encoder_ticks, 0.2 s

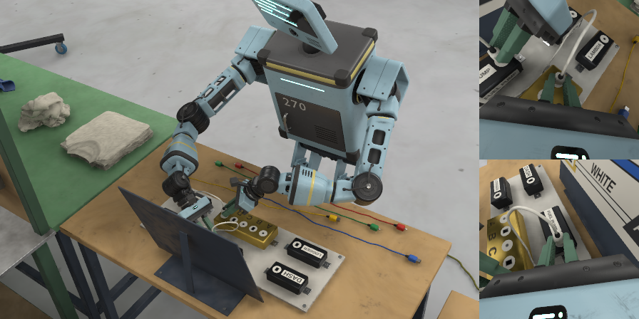R joints 82 22 -72 56 -69 52 -64, 636 -53 70, 17 76 -63, 98 -22 0, 17. L joints 68 17 -68 94 -131 53 7, 518 -76 75, 36 -63 -69, -87 -50 0, 17. Torso joints 477. Base. Camera 1569 840 1419, -61 -48 -63, -57 82 -8
2976,2293,1225,2680,1265,2637,1319,17,2827,2244,1280,3114,556,2655,2128,17,477,0,0,2048

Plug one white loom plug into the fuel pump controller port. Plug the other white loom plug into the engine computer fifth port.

2973,2283,1223,2662,1262,2639,1310,0,2824,2240,1275,3097,560,2650,2119,0,476,0,0,2048
